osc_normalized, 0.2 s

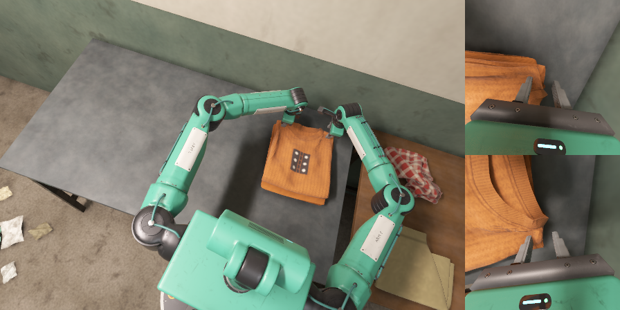R 801 -161 60, 17 3 -99, 97 16 17, 40. L 770 41 57, 17 3 -99, 97 15 17, 41. Base. Camera -12 56 1175, 42 10 -90, 41 -91 8

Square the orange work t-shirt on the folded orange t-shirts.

[0.049, 0.011, -0.006, -0.002, -0.035, 0.000, 0.39, 0.051, 0.008, 0.003, 0.003, -0.039, 0.000, 0.39, 0.000, 0.000, 0.000]
